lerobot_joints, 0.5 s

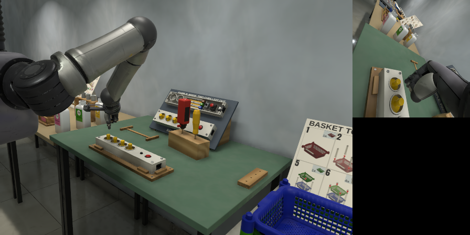R joints 125 22 35 117 -161 -25 118, 490 25 105, 13 15 -98, 82 54 19, 0, tips 18 37 68, 14 40 105, 5 37 63, -8 34 55. Torso joints 762. Base. Camera -307 -666 433, 87 42 -26, 45 -89 5
{"j1.pos": 124.9, "j2.pos": 21.6, "j3.pos": 34.7, "j4.pos": 117.4, "j5.pos": -161.2, "j6.pos": -25.1, "j7.pos": 118.4, "grip.pos": 0, "thumb_x.pos": 17.9, "thumb_y.pos": 37.4, "thumb_z.pos": 67.7, "index_x.pos": 14.4, "index_y.pos": 40.5, "index_z.pos": 104.7, "middle_x.pos": 5.2, "middle_y.pos": 36.8, "middle_z.pos": 62.8, "ring_x.pos": -8.3, "ring_y.pos": 34.0, "ring_z.pos": 55.4, "t1.pos": 762.5, "forward.pos": 0.0, "left.pos": 0.0, "turn_left.pos": 0.0}

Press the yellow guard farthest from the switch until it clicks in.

{"j1.pos": 108.9, "j2.pos": 30.8, "j3.pos": 43.2, "j4.pos": 95.8, "j5.pos": -165.1, "j6.pos": 20.4, "j7.pos": 82.1, "grip.pos": 0, "thumb_x.pos": 17.4, "thumb_y.pos": 37.3, "thumb_z.pos": 67.9, "index_x.pos": 14.8, "index_y.pos": 39.9, "index_z.pos": 104.4, "middle_x.pos": 5.3, "middle_y.pos": 36.7, "middle_z.pos": 63.4, "ring_x.pos": -8.1, "ring_y.pos": 33.3, "ring_z.pos": 55.6, "t1.pos": 762.8, "forward.pos": 0.0, "left.pos": 0.0, "turn_left.pos": 0.0}
